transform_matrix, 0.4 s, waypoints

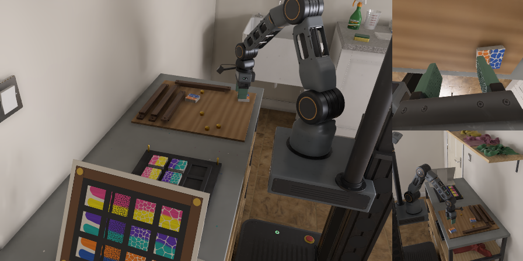R 347 -293 75, 0 1 -100, 27 -96 -1, 62. Base. Camera 221 1071 737, 19 -82 -54, -97 -25 4
matrix: 0.964 0.267 0.003 0.347 0.267 -0.964 0.006 -0.293 0.004 -0.005 -1.000 0.075; gripper: 0.062
base: 0.000 0.000 0.000

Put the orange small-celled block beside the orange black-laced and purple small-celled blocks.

matrix: 0.977 0.213 0.002 0.341 0.213 -0.977 0.004 -0.361 0.003 -0.003 -1.000 0.062
